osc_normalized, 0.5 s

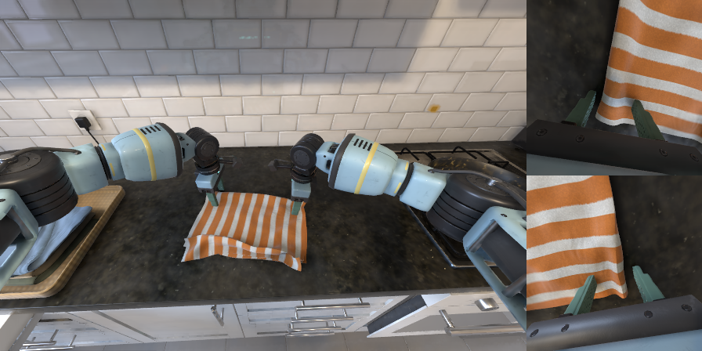R 551 -104 926, 4 4 -100, 99 -12 4, 61. L 584 153 926, 4 -5 -100, -99 14 -5, 60. Base. Head 0 42. Camera 143 0 1410, 74 0 -67, 0 -100 0

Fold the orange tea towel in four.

[0.014, 0.001, -0.010, 0.014, 0.105, -0.004, -0.16, 0.011, -0.002, -0.010, 0.018, 0.110, 0.002, -0.17, 0.000, 0.000, 0.000, 0.000, 0.000]
